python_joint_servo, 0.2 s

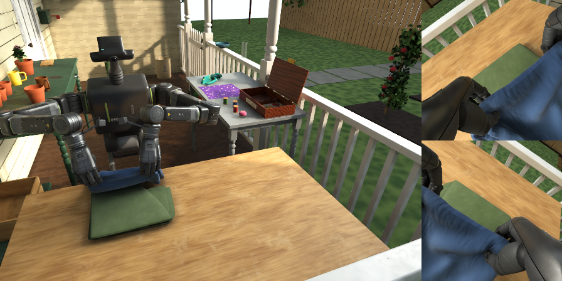R joints 109 43 -88 104 84 -76 61, 520 -120 136, -24 17 -96, 97 10 -23, 4, tips 18 44 122, 21 63 125, 4 62 125, -12 61 121, -28 60 109. L joints 97 30 -72 98 75 -86 63, 526 47 135, -26 -16 -95, -96 14 24, 3, tips 17 -41 122, 20 -60 126, 4 -59 126, -12 -57 121, -28 -54 109. Torso joints 191. Base. Camera 1419 17 756, -82 28 -50, 32 95 0
right.servo_j([1.896, 0.747, -1.540, 1.809, 1.467, -1.318, 1.072])
right.gripper.move(0.004)
right.move_thumb(0.018, 0.044, 0.122)
right.move_index(0.021, 0.063, 0.125)
right.move_middle(0.004, 0.062, 0.125)
right.move_ring(-0.012, 0.061, 0.121)
right.move_little(-0.028, 0.060, 0.109)
left.servo_j([1.685, 0.518, -1.265, 1.710, 1.306, -1.504, 1.093])
left.gripper.move(0.003)
left.move_thumb(0.017, -0.041, 0.122)
left.move_index(0.020, -0.060, 0.126)
left.move_middle(0.004, -0.059, 0.126)
left.move_ring(-0.012, -0.057, 0.121)
left.move_little(-0.028, -0.054, 0.109)
torso.move(0.191)
base.move(0.000, 0.000, 0.000)

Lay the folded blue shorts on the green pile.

right.servo_j([1.876, 0.725, -1.542, 1.750, 1.466, -1.304, 1.035])
right.gripper.move(0.000)
right.move_thumb(0.018, 0.063, 0.113)
right.move_index(0.020, 0.048, 0.120)
right.move_middle(0.005, 0.055, 0.122)
right.move_ring(-0.012, 0.060, 0.120)
left.servo_j([1.673, 0.506, -1.272, 1.663, 1.290, -1.484, 1.060])
left.gripper.move(0.000)
left.move_thumb(0.018, -0.063, 0.112)
left.move_index(0.020, -0.043, 0.120)
left.move_middle(0.004, -0.050, 0.122)
left.move_ring(-0.012, -0.056, 0.120)
